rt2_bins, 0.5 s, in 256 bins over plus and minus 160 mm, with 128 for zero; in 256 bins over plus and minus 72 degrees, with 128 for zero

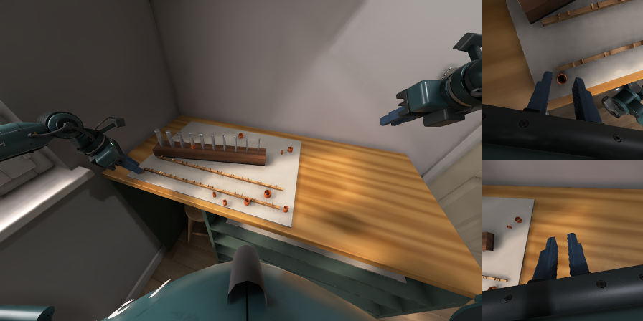R 473 -349 232, 64 0 -76, 0 -100 0, 15. L 491 366 39, 28 -30 -91, -74 -68 0, 30. Base. Head 1 42. Camera 113 2 418, 74 2 -67, 3 -100 0

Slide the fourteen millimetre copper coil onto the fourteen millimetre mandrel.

0 128 128 128 128 128 128 220 130 125 119 128 128 128 186 128 128 128 128 128
